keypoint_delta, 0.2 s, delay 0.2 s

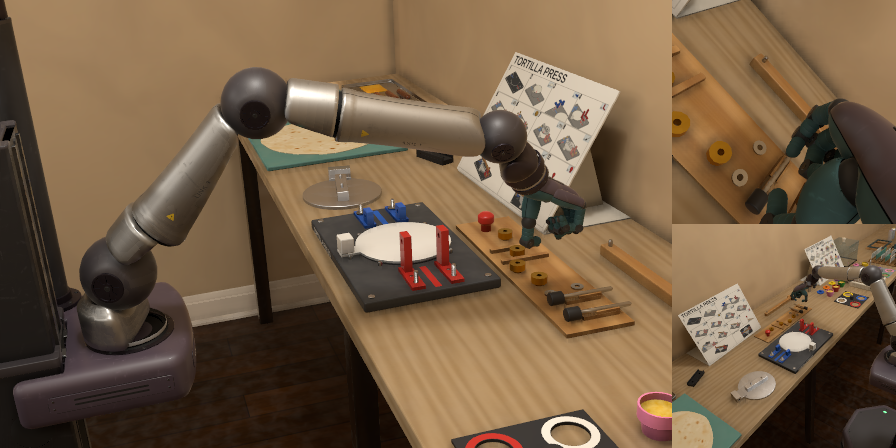R 301 577 1236, 0 100 0, 87 0 49, 18, tips 17 24 107, 17 70 108, 6 43 74, -10 40 66, -21 39 60. Base. Camera 682, -3 39 92, 100 7 0

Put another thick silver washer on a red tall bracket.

R507539490497500499505500503t500500500i500500500m500500500r500500500l500500500 B500500500
